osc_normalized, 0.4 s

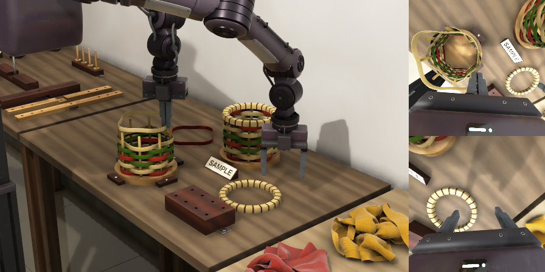R 540 -340 70, 0 0 -100, 71 -71 0, 84. L 373 -71 160, 0 0 -100, 69 -73 0, 2. Base. Camera -565 -1444 821, 56 73 -39, 79 -61 -1

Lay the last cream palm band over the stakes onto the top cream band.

[0.000, 0.000, 0.000, 0.000, 0.000, 0.000, -0.53, -0.002, 0.010, 0.002, 0.000, 0.000, 0.000, 1.00, 0.000, 0.000, 0.000]
